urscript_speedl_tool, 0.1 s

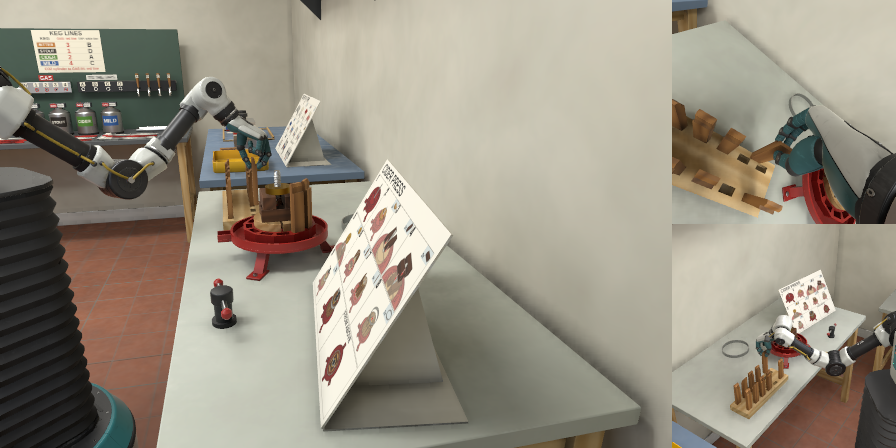R -231 283 1329, 0 100 0, 98 0 22, 10, tips 15 35 124, 23 59 125, 6 59 125, -10 40 59, -21 39 53. Base. Camera 454, 0 33 94, 100 0 0

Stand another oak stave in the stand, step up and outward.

speedl(in_tool([-0.186, 0.109, -0.040, 0.00, 0.00, 0.00]), a=5)
rq_move(255)
set_thumb([0.000, 0.000, 0.000])
set_index([0.000, 0.000, 0.000])
set_middle([0.000, 0.000, 0.000])
set_ring([0.000, 0.000, 0.000])
set_little([0.000, 0.000, 0.000])
set_base([0.000, 0.000, 0.00])
